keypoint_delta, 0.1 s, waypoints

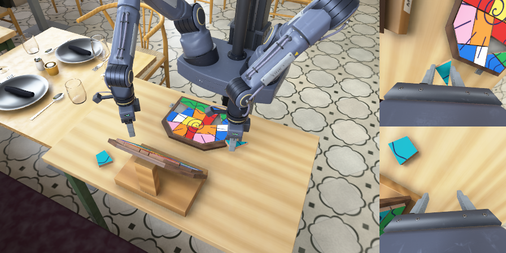R -220 729 701, 0 100 0, -23 0 97, 71. L 143 728 616, 0 100 0, 16 0 99, 37. Base. Camera 789, 0 72 69, 100 1 0

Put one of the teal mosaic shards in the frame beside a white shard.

R444506437511501504484501496 L481501566483499462517499538 B500500500
